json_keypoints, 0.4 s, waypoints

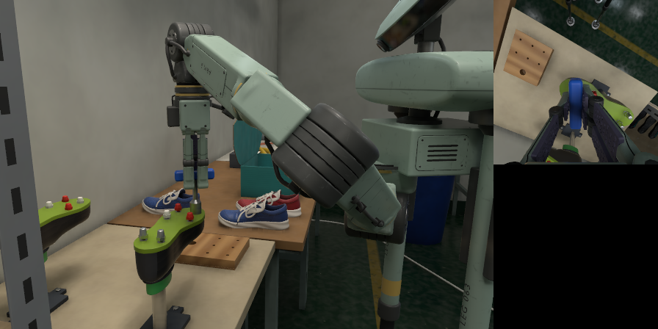R 579 -34 245, 0 0 -100, -11 99 0, 16. Camera 568 680 420, -12 -97 -21, -99 12 0
{"arm": {"points": [579.4, -34.3, 365.4, 581.2, -52.3, 245.4, 577.1, -16.1, 245.5]}}

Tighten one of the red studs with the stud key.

{"arm": {"points": [579.3, -34.2, 372.0, 582.9, -43.9, 252.0, 576.8, -24.6, 252.0]}}
